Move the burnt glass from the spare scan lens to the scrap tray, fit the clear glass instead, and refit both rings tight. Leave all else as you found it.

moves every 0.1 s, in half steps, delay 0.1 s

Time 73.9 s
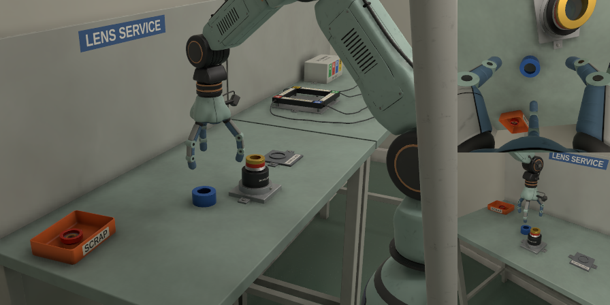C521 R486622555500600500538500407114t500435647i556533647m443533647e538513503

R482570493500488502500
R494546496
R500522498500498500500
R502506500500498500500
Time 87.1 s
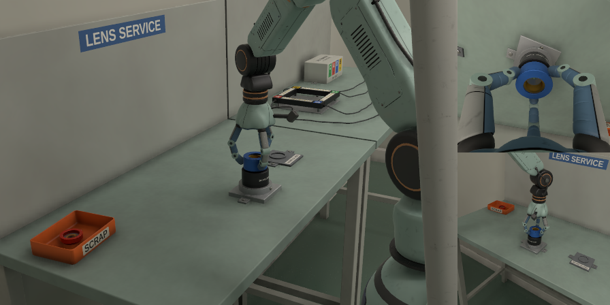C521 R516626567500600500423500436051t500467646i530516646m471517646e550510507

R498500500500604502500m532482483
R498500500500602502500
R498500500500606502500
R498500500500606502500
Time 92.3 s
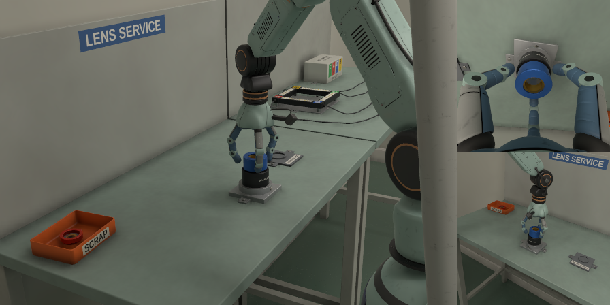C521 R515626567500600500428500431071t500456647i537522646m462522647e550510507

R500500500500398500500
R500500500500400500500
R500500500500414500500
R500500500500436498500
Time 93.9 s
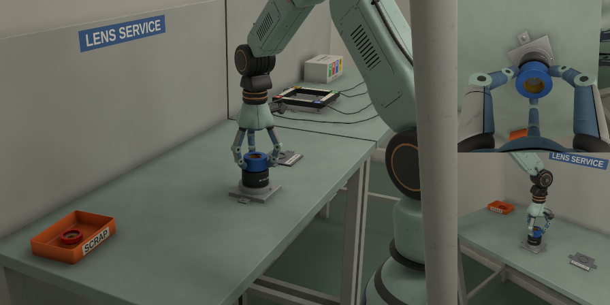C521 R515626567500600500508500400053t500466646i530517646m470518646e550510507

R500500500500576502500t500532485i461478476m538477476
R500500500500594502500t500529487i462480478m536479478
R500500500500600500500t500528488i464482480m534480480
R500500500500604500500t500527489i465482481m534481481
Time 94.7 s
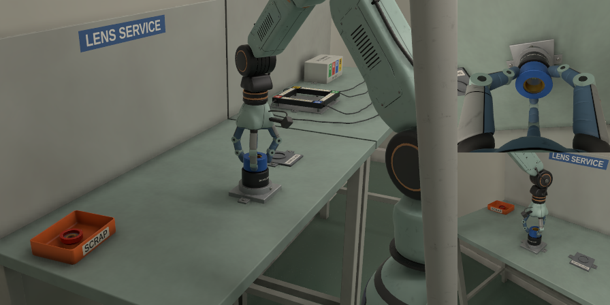C521 R516626567500600500402500480051t500467646i530517646m471517646e550510507

R498500500500604502500
R500500500502604502500t500525490i466484483m532481483
R498500500500602500500
R498500500500604502500
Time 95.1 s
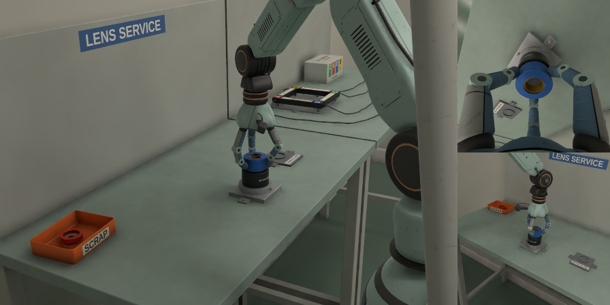C521 R516626567500600500417500555051t500466646i530517646m470517646e549510507

R498500500500604502500
R498500500500602502500
R498500500500604502500
R498500500500604502500
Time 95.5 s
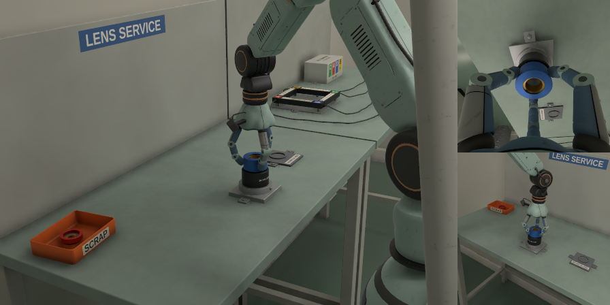C521 R516626566500600500481500598051t500467646i529517646m470517646e549510507

R498500502500602502500m533482483
R500500502500602502500
R500500502500606502500
R498500500500606500500
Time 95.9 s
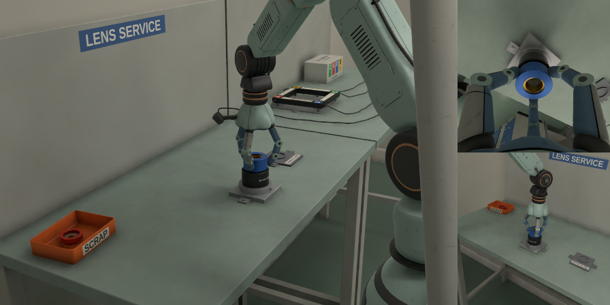C521 R515626566500600500556500583051t500467646i529517646m470517646e550510507

R500500500500604500500
R500500502500604502500
R500500502500604502500
R500500500500602502500
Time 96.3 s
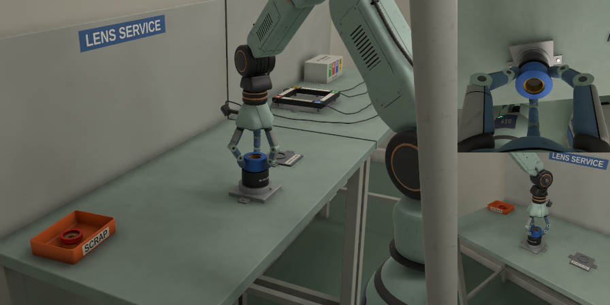C521 R515626567500600499598500518051t500467646i529517646m470517646e549510507

R500500500500584500500
R500500500500562500500
R500500500502534500500
hold
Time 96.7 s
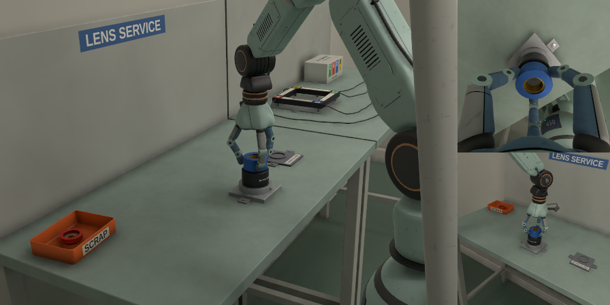C521 R515626567500600499596500473051t500467646i529517646m470517646e549510507

hold
hold
R500500500500498500500t500512496i482492494m518491494
Rt500501500i500500501m501500500
Rt500498500i502501500m498501500
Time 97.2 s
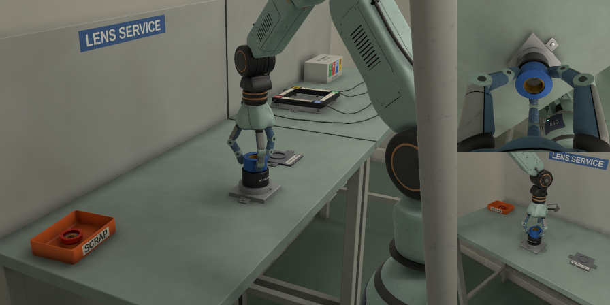C521 R515626567500600500596500471052t500466646i529518646m470517646e549510507

R500500500500494500500t500496500i503502500m497502500
R500502500500474500500t500492500i507504499m494504500
R500502500500452500500t500492500i507504500m494504500
R500500500500426500500t500495500i505502500
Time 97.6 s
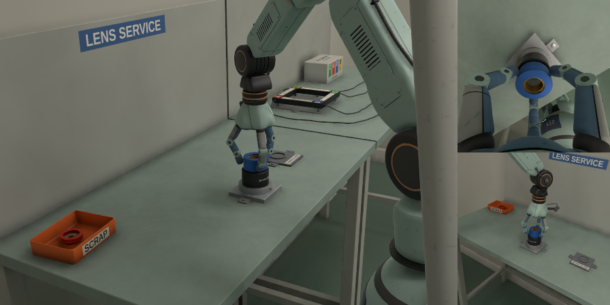C521 R515626567500600500599500485064t500460646i535521646m465520646e549510507

R500500500500406500500
R500500500502398500500
R500500500502396500500
R500498500500396500500t500500501
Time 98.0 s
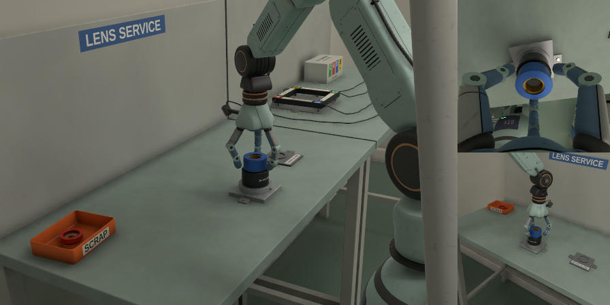C521 R515626567500600500585500552071t500457646i538522646m462522646e549510507

R500500500500396498500
R500500500500396498500
R500500500500398500500
R500500500500396500500
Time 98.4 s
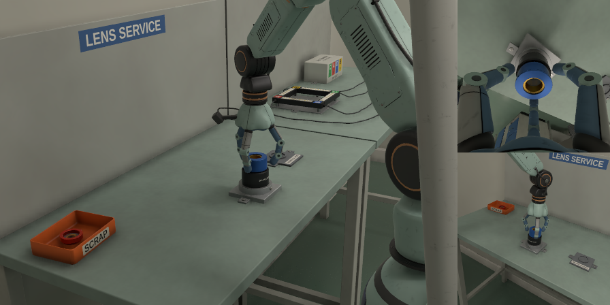C521 R515626566500600500523500597071t500457647i538522646m462522646e550510507

R500500500500398498500
R500500500500398498500
R500500500500396500500
R500500500500396500500
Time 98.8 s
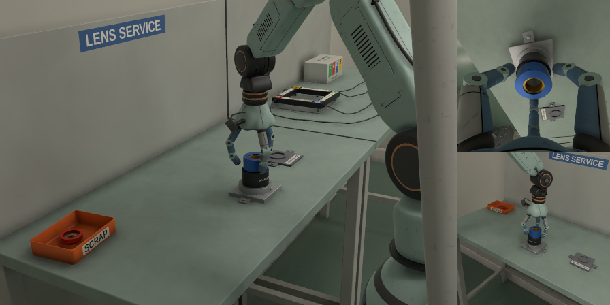C521 R515626566500600500447500585071t500457647i538522646m462522646e550510507

R500500502502396500500
R500500502502398500500
R500500500500396498500
R500500498500394498500
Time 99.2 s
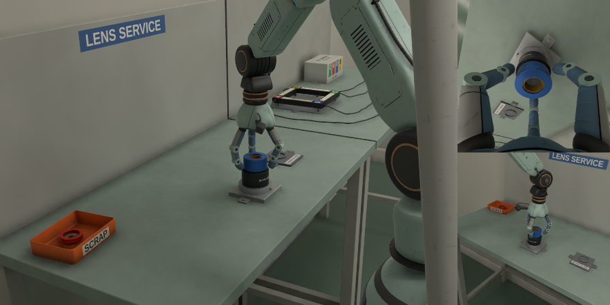C521 R515626567499600500405499533071t500457647i538522646m462522646e550510507

R500500500500398498500
R500500500500398500500
R500500500500396500500
R500500500502396500500
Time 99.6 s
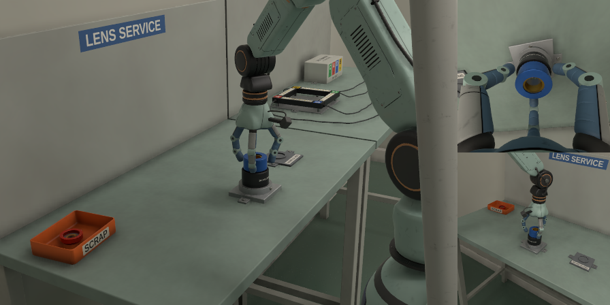C521 R515626567500600499416499446071t500457647i538522646m462522646e550510507

R500500500502398500500
R500500500502394498500
R500500500500398498500
R500500500500416500500
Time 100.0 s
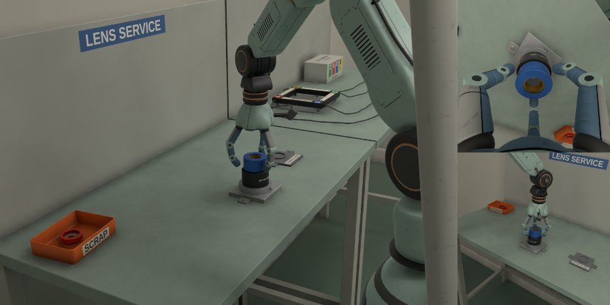C521 R515626567500600500478500402071t500457647i538522646m462522646e549510507

R500500500500438500500
R500500500500466500500
hold
hold
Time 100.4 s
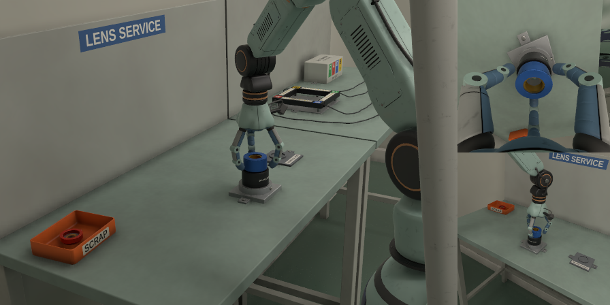C521 R515626567500600500517500401071t500457647i538522646m462522646e549510507

Rt500506500i495497501m505497501
R500500500500504500500t500512500i490494501m510494501
Rt500507500i490495500m510494500
Rt500509498i488494497m511493497
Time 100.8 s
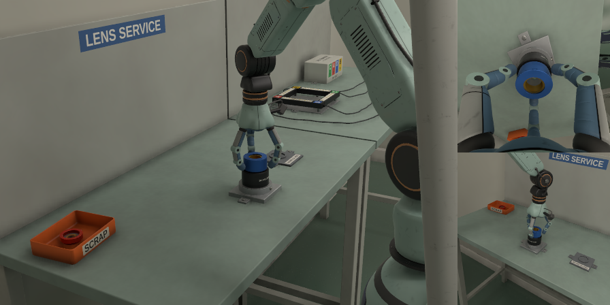C521 R515626567500600500515500401057t500464647i532518647m468519647e550510507

Rt500519493i477487490m522487491
R500500500500504500500t500524491i472484486m527484487
R500498500500524500500
R500498500500548500500t500522492
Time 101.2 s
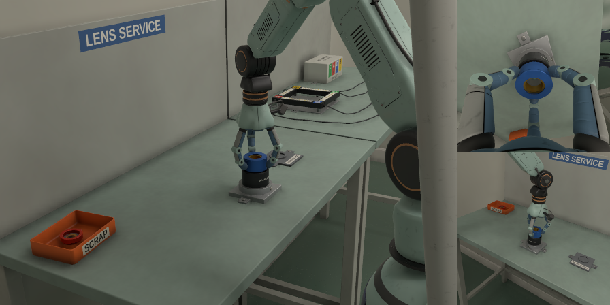C521 R515626567500600500511500401052t500466646i530517646m471517646e550510507

R500498500500574500500
R500498500500594500500i474485488m525484488
R500498500500602500500
R500498500500604502500
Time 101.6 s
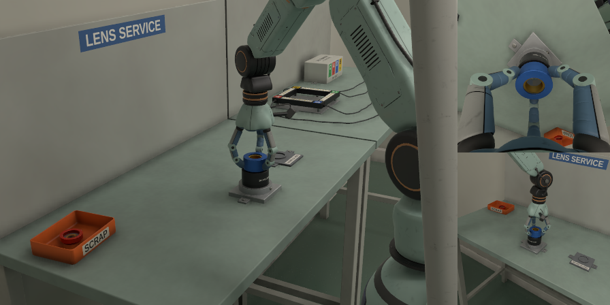C521 R515626567500600500462500407052t500466646i530517646m471517646e549510507

R500498500500604502500
R500498500498604500500
R498498500498604500500
R498498500500606502500
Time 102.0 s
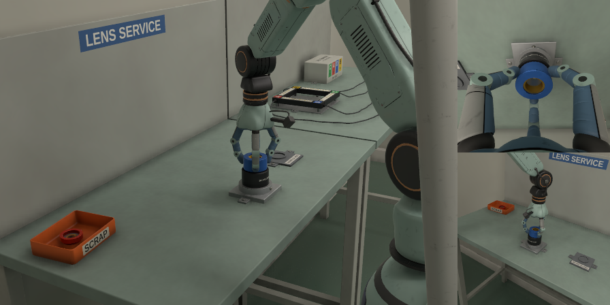C521 R516627567500600500405500470052t500466646i530517646m471517646e549510507

R498498500500606502500
R498498500500604502500
R498498500500604502500
R498498500500604502500
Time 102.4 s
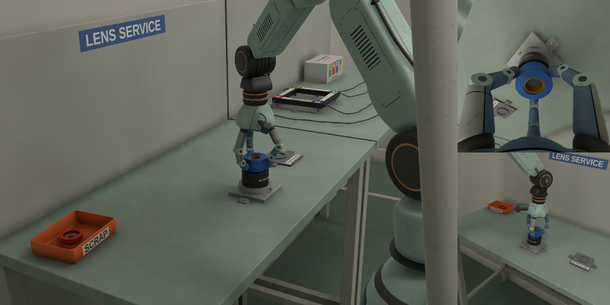C521 R516627567500600500412500547052t500466646i530517646m471517646e549510507

R498498500500604502500
R498498500500606502500
R498498500500606502500
R498500502500604502500
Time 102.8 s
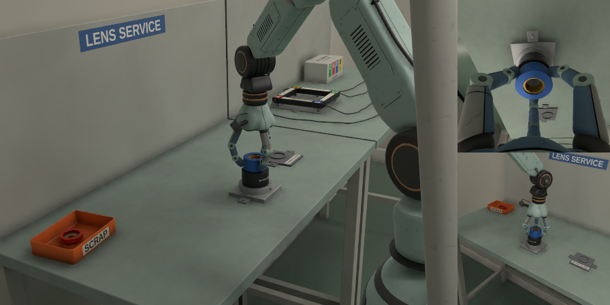C521 R516627566500600500471500596052t500466646i530517646m470517646e549510507

R498500502500604502500
R498498500500604502500
R498498500500602502500
R498500502500604500500
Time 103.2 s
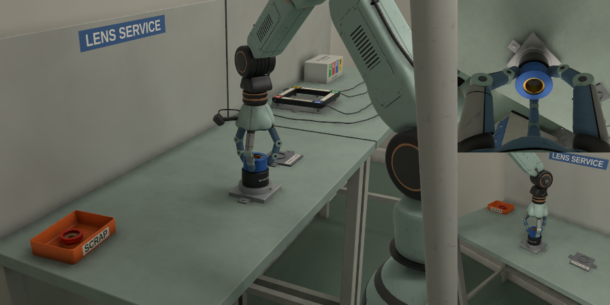C521 R516627566500600499538500592052t500466646i530516646m471518646e549510507

R498500502502606500500t500521492i472489488m522480488
R500498500502604502500
R500498500500592502500
R500498500500582500500
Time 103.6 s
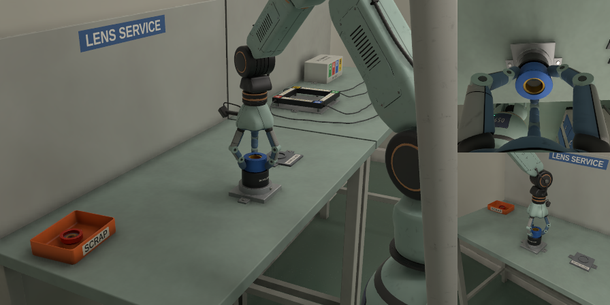C521 R515627567500600500595500530052t500467646i530516646m471519646e549510507

R500498500500570500500
R500498500500556500500
R500498500502544500500m522479488
R500498500502534500500
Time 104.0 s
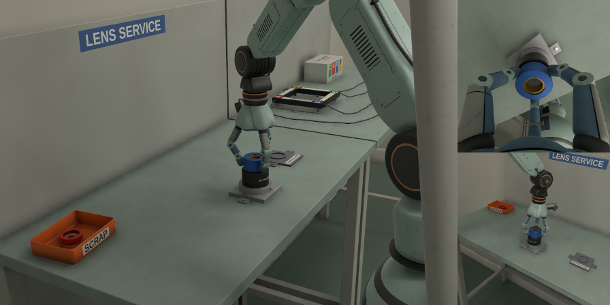C521 R515627566500600499599500483052t500467646i531515646m472519646e549510507

R500498502500520500500i471490488m521478488
R500498502500508500500
hold
hold
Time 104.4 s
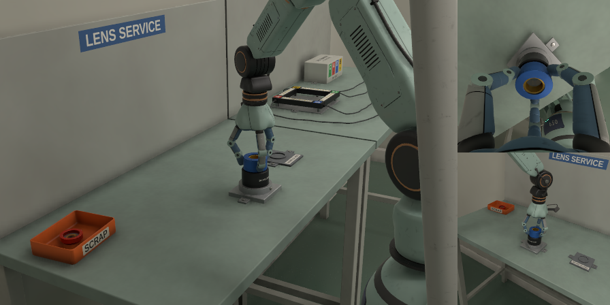C521 R515627566500600500596500472052t500467646i531514646m472519646e549510507

Rt500511497i485495496m512489496
R500498502500500500500t500501500i499500500m501500500
Rt500498500i502501500m498501500
R500498500t500496500i503502500m496501500
R500488500t500490500i508506500m491503500
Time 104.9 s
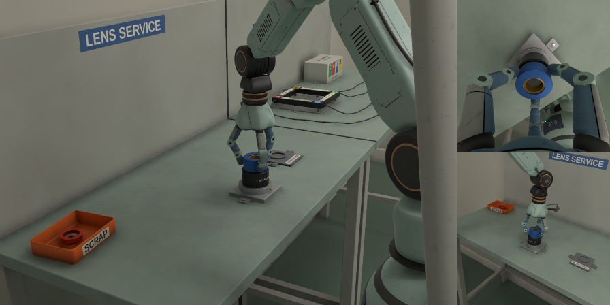C521 R515626567500600500596500472056t500464646i533515647m470521646e549510507

R500476500t500478500i518512500m478509500
R502458498t500476500i520514500m478511500
R502442496m484508500
R505428490
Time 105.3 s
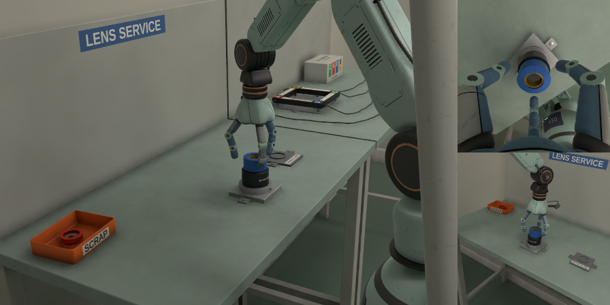C521 R515619567500600500596500472100t500441647i551528647m449530647e552507503

R511422483m498501500
R515422479
R515430475i500501500
R513450479
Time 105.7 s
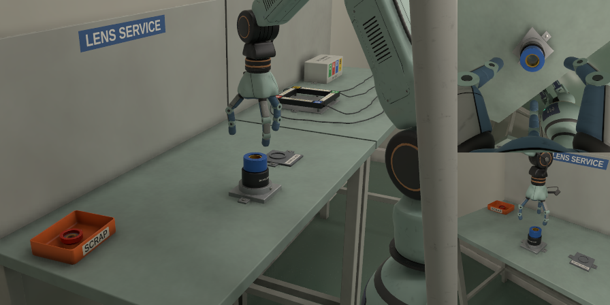C521 R518603563500600500596500472109t500437647i555531647m446532647e558500494

R509470487
R504488494
R500498498
hold
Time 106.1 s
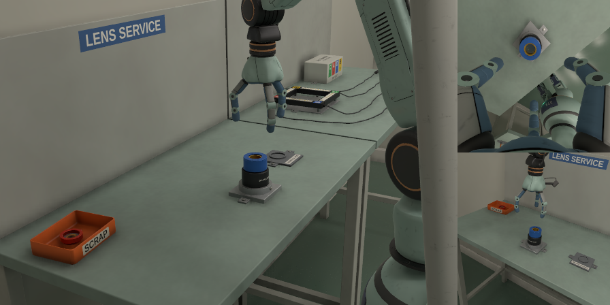C521 R519597560500600500596500472109t500437647i555531647m446532647e559499491

hold
hold
hold
hold
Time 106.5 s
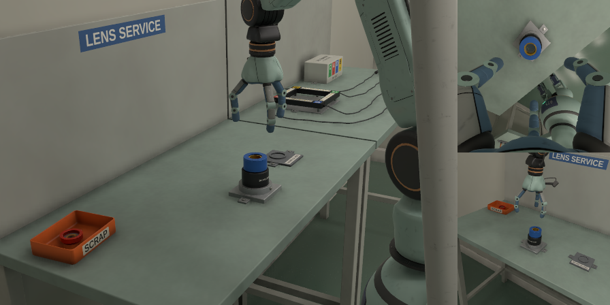C521 R519597560500600500596500472109t500437647i555531647m446532647e559499492

hold
hold
hold
hold
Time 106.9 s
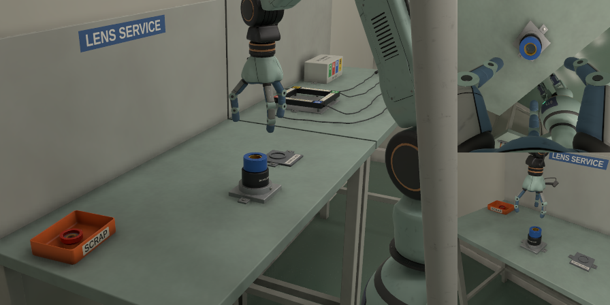C521 R519597560500600500596500472109t500437647i555531647m446532647e559499492

done
